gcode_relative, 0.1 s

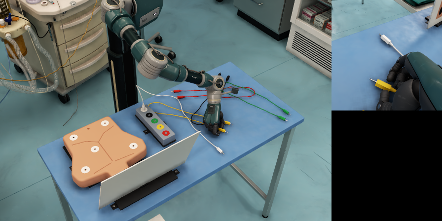R 639 -104 -4, 34 13 -93, 25 -97 -5, 8, tips 18 30 107, 18 63 106, 6 44 74, -10 40 66, -22 39 59. Base. Camera 1289 -1212 1340, -48 54 -69, 76 66 -1

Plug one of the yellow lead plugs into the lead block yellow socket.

G91 G1 X0.2 Y-0.1 Z1.1 A0.0 B0.0 C0.0 S4.5
M100 (index) 0.1 -1.1 0.0
